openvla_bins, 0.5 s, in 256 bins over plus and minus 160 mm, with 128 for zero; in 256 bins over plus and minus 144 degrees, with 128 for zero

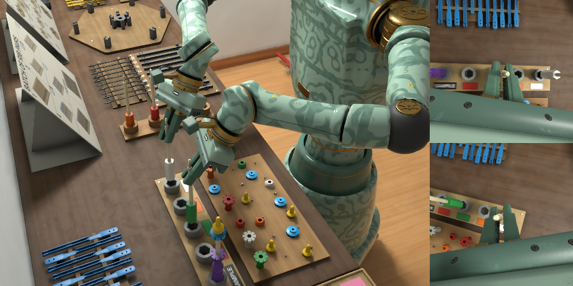R -112 -16 1151, -36 90 25, -75 -44 49, 8. L -55 71 1049, -54 70 46, -22 -65 73, 8. Base. Camera 1706, 0 -75 -66

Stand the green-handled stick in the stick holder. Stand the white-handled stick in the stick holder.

129 135 134 128 128 128 0 129 135 134 128 128 128 0 128 128 128
